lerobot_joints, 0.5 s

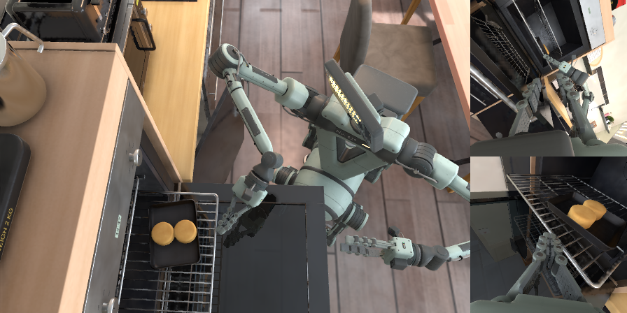R joints -30 136 53 119 -113 66 -94, 623 -200 1059, 87 -13 -47, -15 -99 0, 0. L joints 19 84 -7 131 163 -25 7, 468 131 1048, 41 -91 7, -28 -6 96, 35. Torso joints 228. Camera 779 -27 2104, -32 -23 -92, -54 84 -2
{"right_j1.pos": -29.8, "right_j2.pos": 135.7, "right_j3.pos": 53.4, "right_j4.pos": 119.1, "right_j5.pos": -112.6, "right_j6.pos": 65.8, "right_j7.pos": -94.0, "right_grip.pos": 0, "left_j1.pos": 19.5, "left_j2.pos": 83.6, "left_j3.pos": -7.4, "left_j4.pos": 130.6, "left_j5.pos": 163.2, "left_j6.pos": -25.0, "left_j7.pos": 7.2, "left_grip.pos": 30, "t1.pos": 227.8}

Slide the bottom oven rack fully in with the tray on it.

{"right_j1.pos": -30.3, "right_j2.pos": 135.1, "right_j3.pos": 51.8, "right_j4.pos": 116.8, "right_j5.pos": -113.6, "right_j6.pos": 65.7, "right_j7.pos": -94.6, "right_grip.pos": 0, "left_j1.pos": -6.8, "left_j2.pos": 78.2, "left_j3.pos": 16.4, "left_j4.pos": 132.2, "left_j5.pos": 160.3, "left_j6.pos": -26.9, "left_j7.pos": 8.3, "left_grip.pos": 30, "t1.pos": 228.2}
